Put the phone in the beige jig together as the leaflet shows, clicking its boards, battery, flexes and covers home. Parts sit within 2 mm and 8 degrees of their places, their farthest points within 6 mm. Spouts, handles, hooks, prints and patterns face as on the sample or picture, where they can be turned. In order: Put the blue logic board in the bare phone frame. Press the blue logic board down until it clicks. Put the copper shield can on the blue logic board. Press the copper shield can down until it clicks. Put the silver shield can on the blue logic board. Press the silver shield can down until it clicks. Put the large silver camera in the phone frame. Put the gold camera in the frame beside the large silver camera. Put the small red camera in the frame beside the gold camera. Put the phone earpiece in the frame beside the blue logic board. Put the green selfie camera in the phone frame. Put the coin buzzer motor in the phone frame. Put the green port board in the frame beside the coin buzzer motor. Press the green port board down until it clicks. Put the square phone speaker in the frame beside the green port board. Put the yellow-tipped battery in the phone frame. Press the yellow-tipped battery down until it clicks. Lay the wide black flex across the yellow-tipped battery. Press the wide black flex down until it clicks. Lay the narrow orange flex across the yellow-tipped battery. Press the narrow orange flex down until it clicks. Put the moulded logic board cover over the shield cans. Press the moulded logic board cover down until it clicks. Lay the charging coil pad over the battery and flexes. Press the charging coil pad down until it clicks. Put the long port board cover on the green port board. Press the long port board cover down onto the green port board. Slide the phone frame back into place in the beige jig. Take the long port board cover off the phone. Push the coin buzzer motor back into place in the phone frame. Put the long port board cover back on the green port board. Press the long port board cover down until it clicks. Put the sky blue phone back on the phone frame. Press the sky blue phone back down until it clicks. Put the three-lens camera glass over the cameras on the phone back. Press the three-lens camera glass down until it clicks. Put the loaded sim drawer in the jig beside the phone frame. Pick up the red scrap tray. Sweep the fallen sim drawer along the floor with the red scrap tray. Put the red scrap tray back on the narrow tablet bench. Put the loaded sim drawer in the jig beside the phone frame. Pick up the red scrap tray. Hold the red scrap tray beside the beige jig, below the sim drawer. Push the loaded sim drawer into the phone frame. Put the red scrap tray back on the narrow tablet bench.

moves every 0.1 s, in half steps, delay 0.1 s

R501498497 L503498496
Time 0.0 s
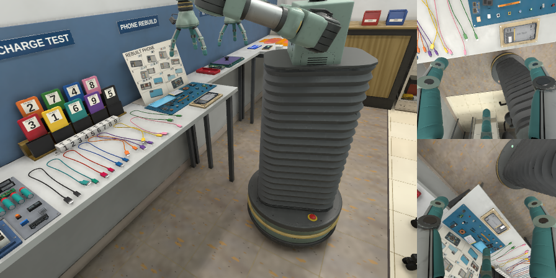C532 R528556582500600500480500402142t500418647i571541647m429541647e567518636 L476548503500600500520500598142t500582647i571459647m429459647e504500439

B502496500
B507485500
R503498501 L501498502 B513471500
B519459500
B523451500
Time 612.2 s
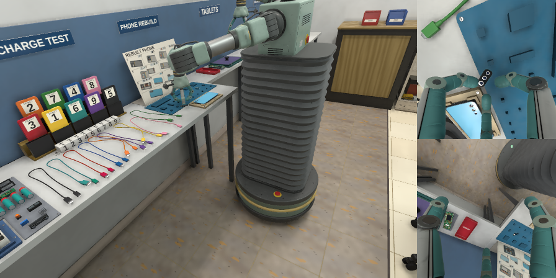C532 R547556649500600500446500416142t500418647i571541647m429541647e604514687 L455621538500600500407500536032t500524633i520488633m480488633e473549471

L502524499
L502518499
hold
hold
hold
Lt500494500i496503500m504502500
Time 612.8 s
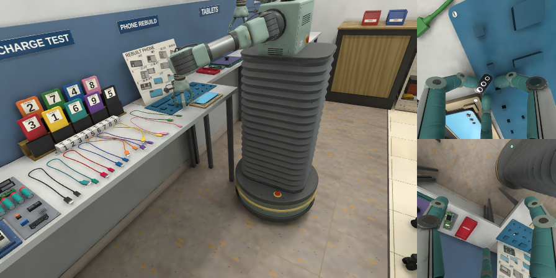C532 R547556649500600500446500416142t500418647i571541647m429541647e604514687 L455626538500600500407500536031t500524633i520488632m480488632e473552471

hold
Lm504502500
Lt500497500i496502500m504502500
Lt500500499i498501499m502501499
Lt500499499i496502498m503501498
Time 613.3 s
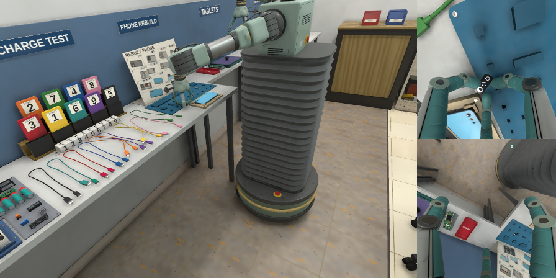C532 R547556650500600500446500416142t500418647i571541647m429541647e604514687 L455626538500600500407500536022t500519633i517490633m483490633e473552471

hold
Lt500499499
Lm502500499
hold
hold
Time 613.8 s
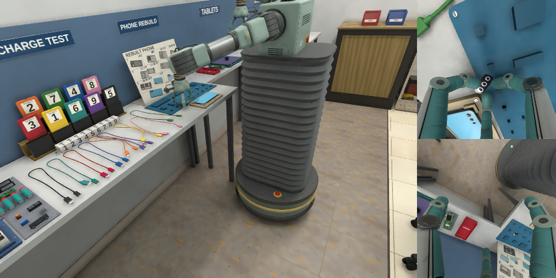C532 R547556650500600500446500416142t500418647i571541647m429541647e604514687 L455626538500600500407500536022t500519632i517490632m484491632e473552471

L502496499
L502492499
L502484499
L502474499t500498500m503501499
L502468499
L500466500i496502498
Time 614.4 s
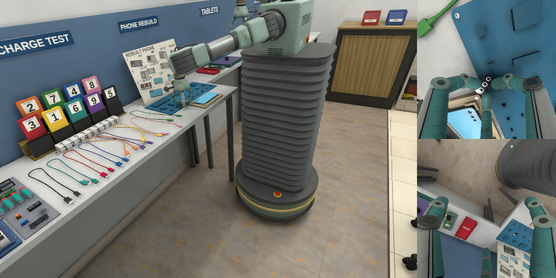C532 R547556649500600500446500416142t500418647i571541647m429541647e604514687 L455624538500600500406500535021t500518632i516491632m484491632e473551471

L502476499t500499499
hold
hold
hold
L504496503500510500500
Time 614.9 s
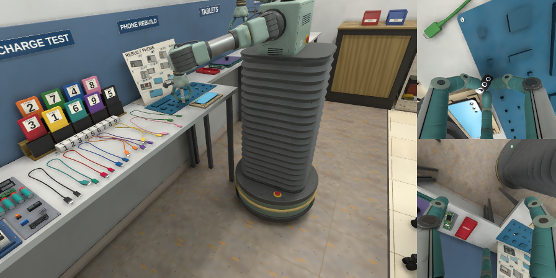C532 R547556650500600500446500416142t500418647i571541647m429541647e604514687 L455619538500600500407500536019t500517631i516490632m486493631e473549470

L508496502500520500500
L513496502500534500500
L517496502500546500500
L520494503500558500500
L521494505501564502500
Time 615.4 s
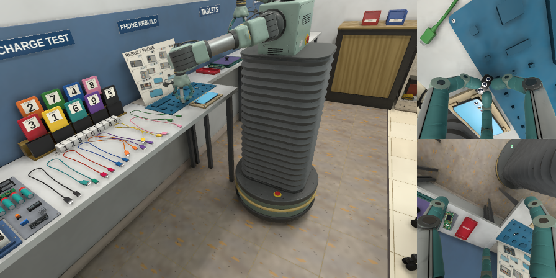C532 R547556650500600500446500416142t500418647i571541647m429541647e604514687 L457619538500600500415501553019t500517631i516490632m486493631e473548471

L523494504500568500500
L523494504500568500500
L523494504500568500500
L523494504500568500500
L523494504500568500500
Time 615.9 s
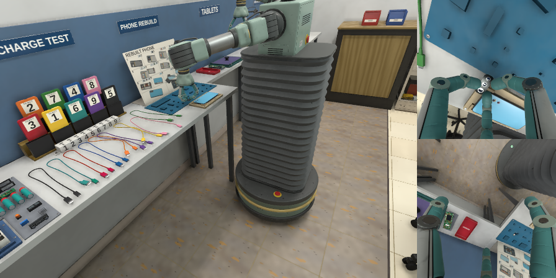C532 R547556650500600500446500416142t500418647i571541647m429541647e604514687 L461618539500600500454500589019t500517631i516490632m486493631e472545471

L522494506500568500500
L523498505500570500500
L523498505500570500500
L523500504500568500500
L523500504500568500500e494486510
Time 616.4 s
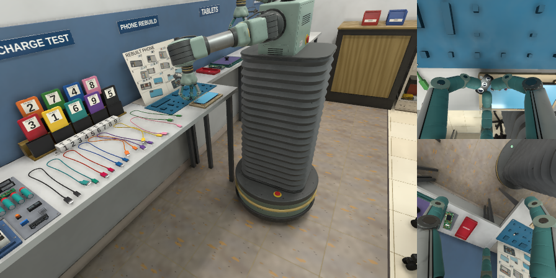C532 R547556650500600500446500416142t500418647i571541647m429541647e604514687 L466618540500600500509500600019t500517631i516490632m486493631e471543472

L523502504500568500500
L523500504500568500500
L523500504500568500500
L521500505500568500500
L520502503500562500500
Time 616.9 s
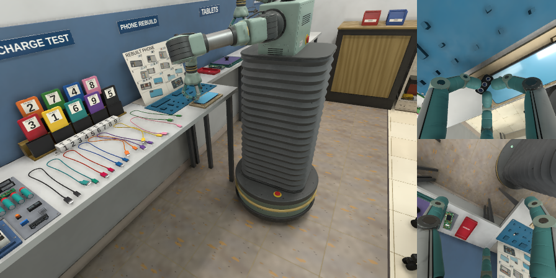C532 R547556650500600500446500416142t500418647i571541647m429541647e604514687 L471619542500600500560500580019t500517631i516490632m486493631e470540474

L517500502500554500500
L514500501500542500500
L510498501500530500500
L507498501500516500500
hold
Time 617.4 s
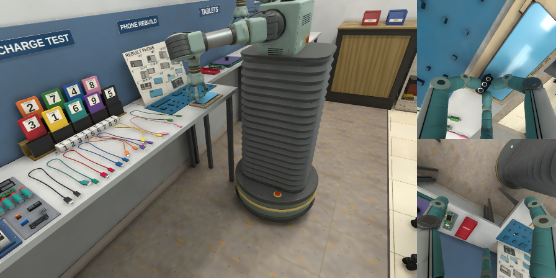C532 R547556650500600500446500416142t500418647i571541647m429541647e604514687 L475619542500600500587500549019t500517631i516490632m486493631e470539475

hold
hold
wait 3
L502504499
L500510500
L500512500
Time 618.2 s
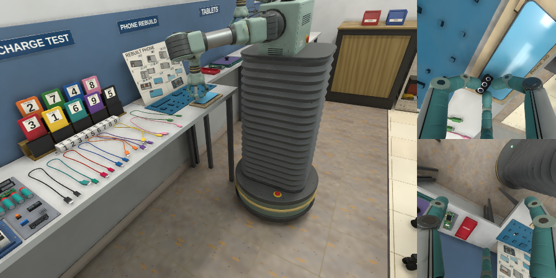C532 R547556650500600500446500416142t500418647i571541647m429541647e604514687 L475620542500600500588500547019t500517631i516490632m486493631e470539476

L500510500
hold
hold
hold
L504498500500502500500
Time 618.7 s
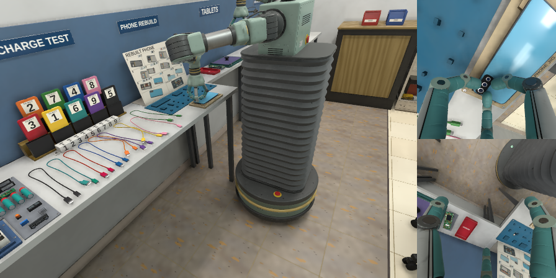C532 R547556650500600500446500416142t500418647i571541647m429541647e604514687 L475622543500600500588500547019t500517631i516491632m485493631e470540476

hold
hold
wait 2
Li497502498m501499499
Lt500503500i500500499m498498500
Lt500506501i504498500m495496501
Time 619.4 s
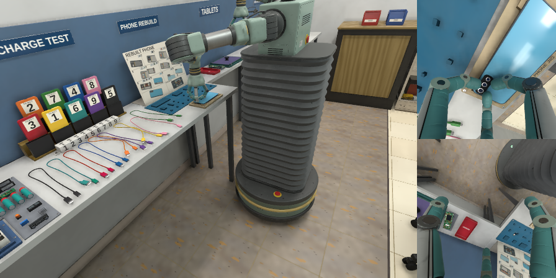C532 R547556649500600500446500416142t500418647i571541647m429541647e604514687 L475622543500600500589500546019t500517631i516490632m485493631e470540476

Lt500507502i505498501m494495502
Li505498501
hold
Lm499499500
hold
L502494499
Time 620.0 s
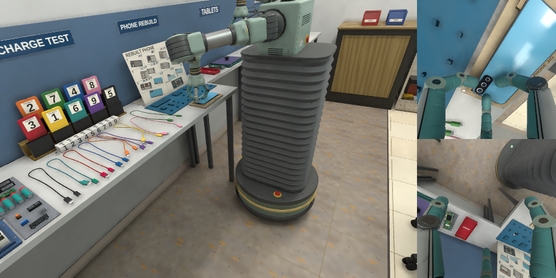C532 R547556650500600500446500416142t500418647i571541647m429541647e604514687 L475622543500600500589500546033t500524633i521488633m479488633e470540476

L502484499
L502476499
L502470499
L502474499
hold
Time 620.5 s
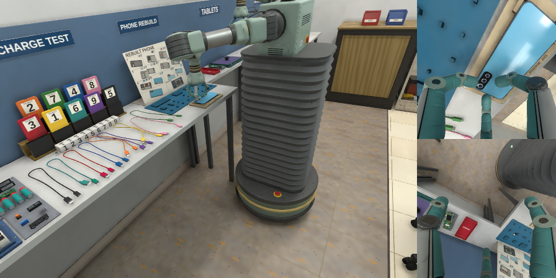C532 R547556650500600500446500416142t500418647i571541647m429541647e604514687 L475618543500600500589500546033t500525633i521488633m479488633e470539476

hold
hold
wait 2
L498484496t500508500i507496500m493496500
L490472494497500504500t500511505i514492510m486492510
L475474488496500509500t500518513i516490514m483491514
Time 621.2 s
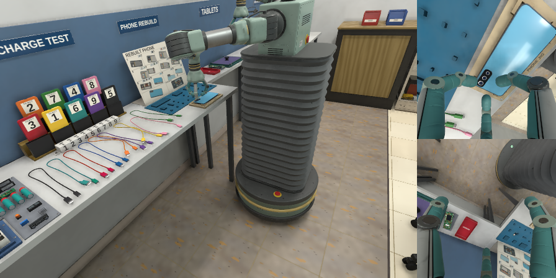C532 R547556650500600500446500416142t500418647i571541647m429541647e604514687 L475616543500600500589500546036t500526633i523487633m478487633e470537475

L464486483493500513500t500513512
L455496481493500513500i505497505m494497505
L455500481492500514500
L467508486494500510500
L481512490496502509500t500502500
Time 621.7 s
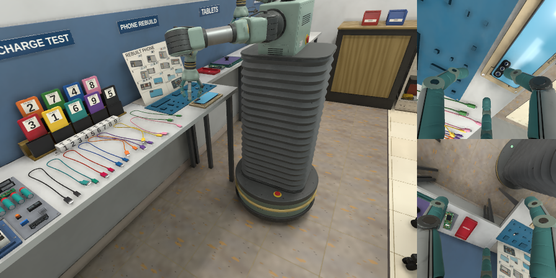C532 R547556650500600500446500416142t500418647i571541647m429541647e604514687 L465614539490599494588511546073t500544647i539477647m461478647e470534474

L493518495
L501518497t500501500
L504520498
L504522498
L503528496
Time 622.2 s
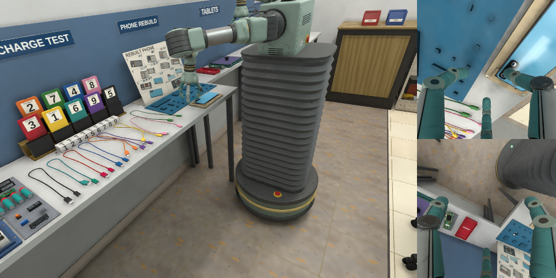C532 R547556650500600500446500416142t500418647i571541647m429541647e604514687 L464617538488599494588514545073t500543646i539477647m461478647e470536475

L500532496t500504502
Lt500506503
Lt500508504
L493514492496498505500t500510504
L493500492t500512504
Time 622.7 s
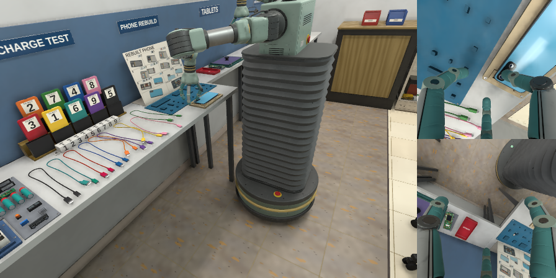C532 R547556650500600500446500416142t500418647i571541647m429541647e604514687 L465618539490599496589511545070t500539644i539477647m461478647e470537474

L494488494t500512504
L499480498t500510502
L504482500
L506486499t500499499
Lt500494499
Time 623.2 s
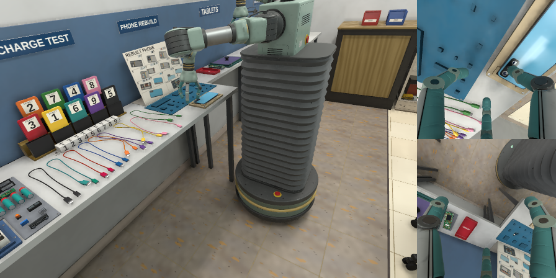C532 R546556650500600500446500416142t500418647i571541647m429541647e604514687 L463615538489599494588513545078t500552648i539477647m461478647e470535474

Lt500494499
Lt500496499
L500496500
L500488500
L502478499
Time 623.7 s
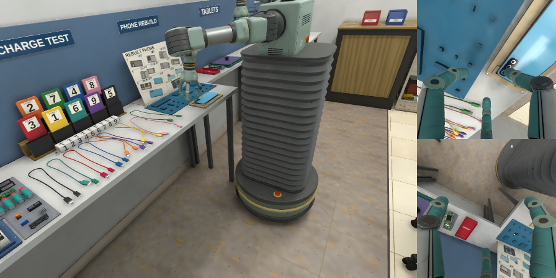C532 R547556650500600500446500416142t500418647i571541647m429541647e604514687 L463614538488599493588514545074t500545647i539477647m461478647e470534475

L502480499
hold
L502496499
hold
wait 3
B496500500
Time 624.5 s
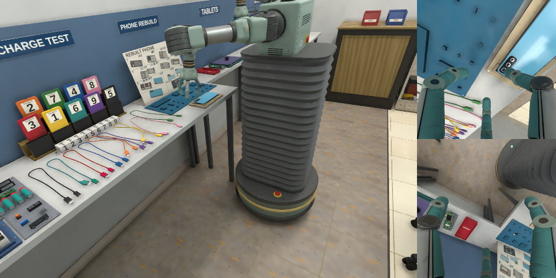C532 R547556650500600500446500416142t500418647i571541647m429541647e604514687 L463612538488599493588514545074t500545647i539477647m461478647e470533474

B486500500
B476500500
B476500500
B486500500
hold
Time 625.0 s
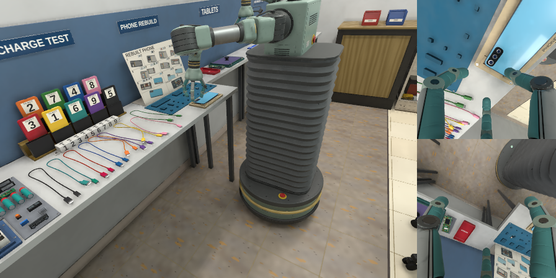C532 R555555644499600500446500416142t500418647i571541647m429541647e611514683 L472611532487599494588514545074t500545647i539477647m461478647e477533470

hold
hold
hold
hold
hold
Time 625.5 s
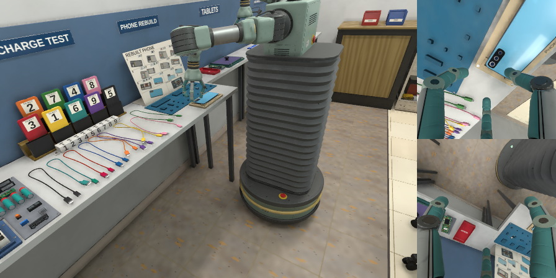C532 R553556646500600499446500416142t500418647i571541647m429541647e611514682 L470612534488599493588514545074t500545647i539477647m461478647e477533470

hold
hold
hold
hold
hold
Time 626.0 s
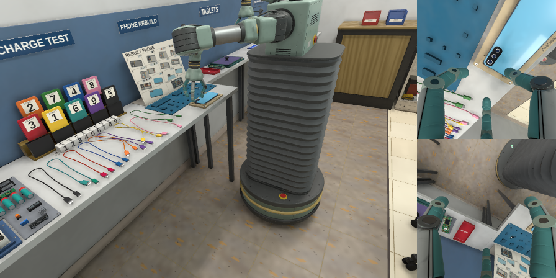C532 R554556645500600500446500416142t500418647i571541647m429541647e611514682 L471612533488599493588514545074t500545647i539477647m461478647e477533470

L503498514500492500500t500493493i493504491m507504491
L502500533502484499500t500489490i490506487m510506487
L501504561503474496500t500488488i490506488m511506488
L502506579503466496500t500489492i491506493m510505493
L501508598503458496500i497502497m504502497
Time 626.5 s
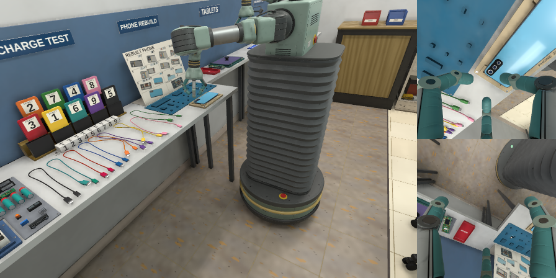C532 R554556645500600500446500416142t500418647i571541647m429541647e611514682 L471612541490599493583512555049t500533635i528484634m472484634e475534475

L502508608504454495500i497502499m503502499
L501510614507450496500t500497499i497502500m503502500
L502510615507450496500t500505503i497502499m503502499
L502510615507450496500t500503501i494503498m506504498
L502508615508450498500t500498499i499500500m501501500
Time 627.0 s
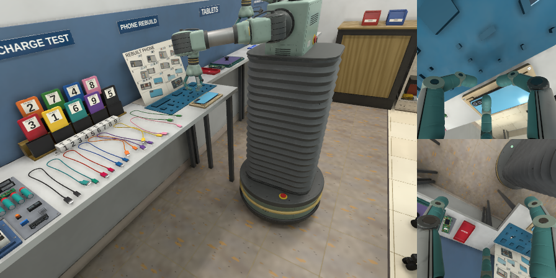C532 R554556645500600500446500416142t500418647i571541647m429541647e611514682 L471615567496600494556507583037t500529634i522487632m478487632e472540499

L501510614506448499500i500500501
L502510611506450499500
L503508601506454499500
L502506588507462501500t500499500
L500504566505470502500
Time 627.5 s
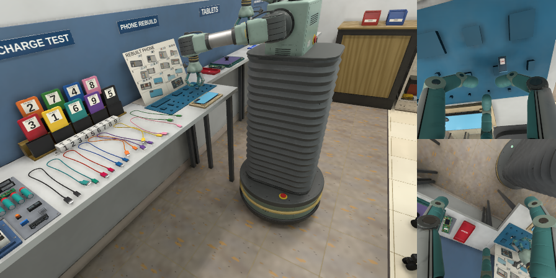C532 R554556645500600500446500416142t500418647i571541647m429541647e611514682 L471618593500600497519503598034t500526633i521488633m479488632e475546523

L501502547504478500500
L500500525
L502498508503496501500
L501498497
hold
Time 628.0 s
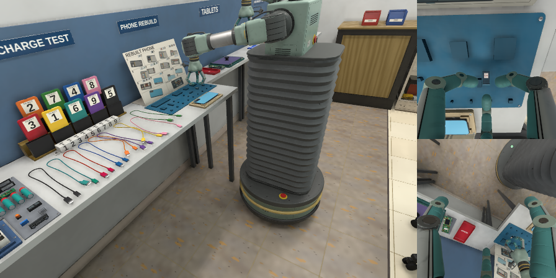C532 R554556645500600500446500416142t500418647i571541647m429541647e611514682 L471619602500600500507500600033t500525633i521488633m479488632e478548532

hold
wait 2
L499506498t500504500i504498500m496497500
L497516499
L496526500i503498500m497498500
L497530499
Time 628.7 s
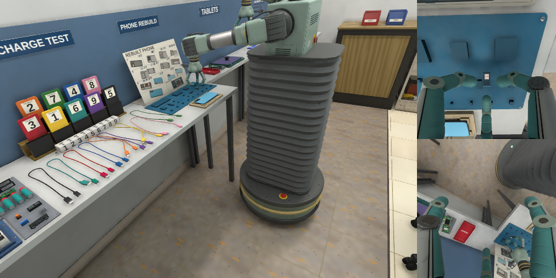C532 R554556645500600500446500416142t500418647i571541647m429541647e611514682 L470620602500600500507500600037t500527633i523487633m477487632e478549532

L499524498
L499516498
L501508497
hold
hold
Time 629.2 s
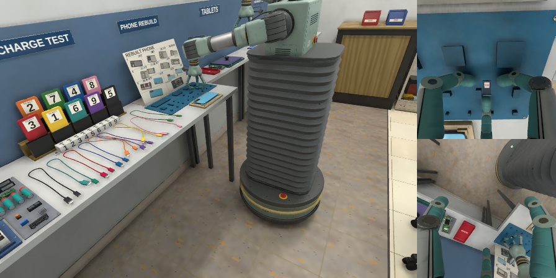C532 R554556645500600500446500416142t500418647i571541647m429541647e611514682 L470626602500600500507500600041t500529633i525486632m475486632e479553533

Lt500490500i493504500m507504500
Lt500486500i490506500m510506500
L501502497i490506500m510506500
Li493504500m507504500
Lt500502499i498501499m502501499
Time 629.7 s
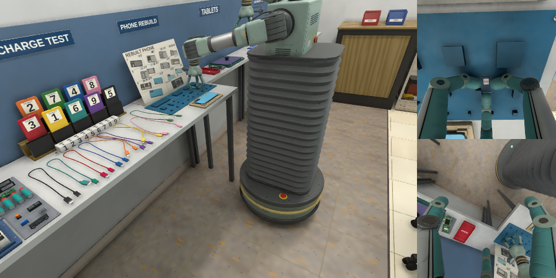C532 R554556645500600500446500416142t500418647i571541647m429541647e611514682 L470626602500600500507500600018t500516632i516491632m485491632e479553533

Lt500501498i496502497m503502497
Lt500500498
Lt500498499i496503498m504502498
hold
L503498496
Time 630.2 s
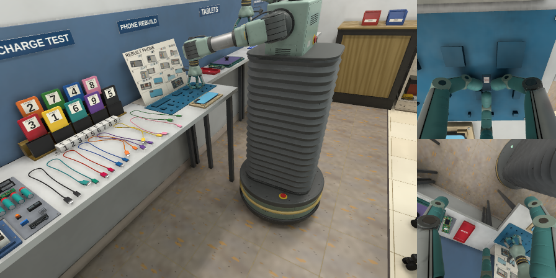C532 R554556645500600500446500416142t500418647i571541647m429541647e611514682 L470626602500600500507500600016t500517631i514491631m487493630e479553533

hold
Lt500497500i497502499
hold
Lt500498500m501501500
Lt500498499
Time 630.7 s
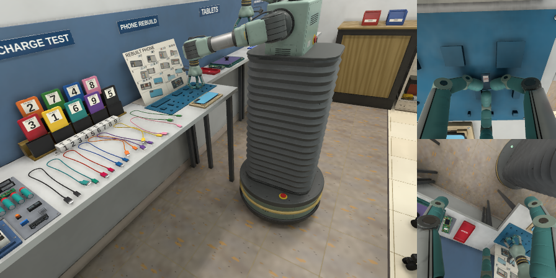C532 R554556645500600500446500416142t500418647i571541647m429541647e611514682 L470626602500600500507500600013t500516631i513492631m489493630e479553533

hold
Lt500497499i496503498m503502499
hold
L501498497
L501496497
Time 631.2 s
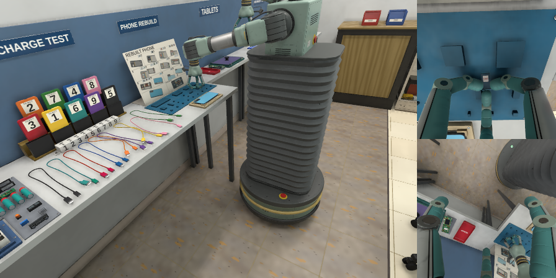C532 R554556645500600500446500416142t500418647i571541647m429541647e611514682 L470626602500600500507500600013t500516632i512492632m489494631e479553533

L501490497
L501480497i497503498m502501499
L501470497t500498499i498502499m501500499
L501464497
L501470497
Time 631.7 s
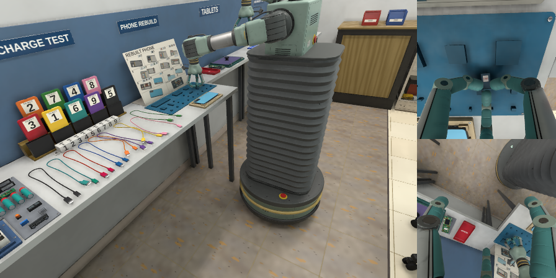C532 R554556645500600500446500416142t500418647i571541647m429541647e611514682 L470623602500600500507500600013t500516632i512492632m489494631e478551533

L501480497500498500500
hold
hold
hold
L507496480
L515494460499500498500
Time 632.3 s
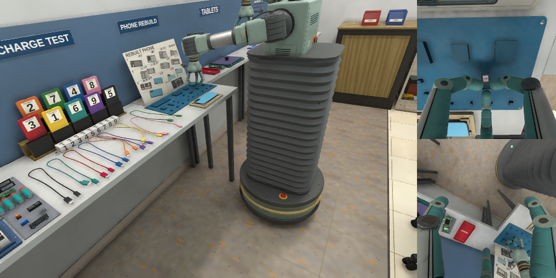C532 R554556645500600500446500416142t500418647i571541647m429541647e611514682 L470620602500600500506500600013t500516632i512492632m489493631e478549533

L523492433498500496500
L529490416497500495500e482508426
L535488397497500495500e481504408
L539488388497500495500
L542488381496500493500i497503498m502501499
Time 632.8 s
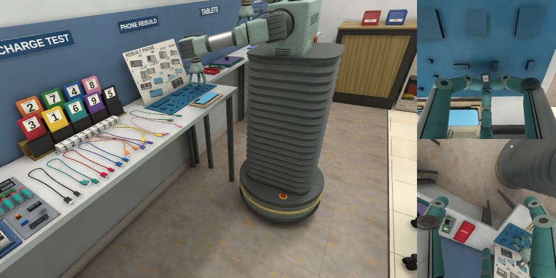C532 R554556645500600500446500416142t500418647i571541647m429541647e611514682 L475618587502600499506501600013t500516632i512492632m489493631e474549518

L544492380496498493500t500497498i497503497
L541496379496498493500i496503497m503501498
L541502379496498493500
L542506381496500493500
L543508383496500493500t500498499i498503499m501500500
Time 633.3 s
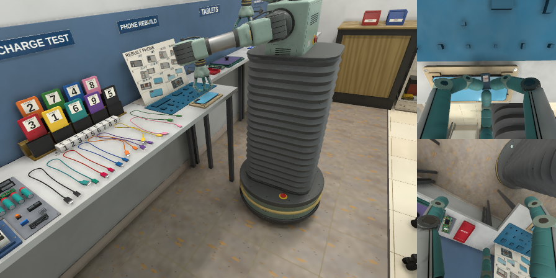C532 R554556645500600500446500416142t500418647i571541647m429541647e611514682 L485617559507600496505503600013t500516632i512492632m489493631e473548492

L539508392496500493500
L534508404i498503498
L526506427497500495500
L520504448
L511506474
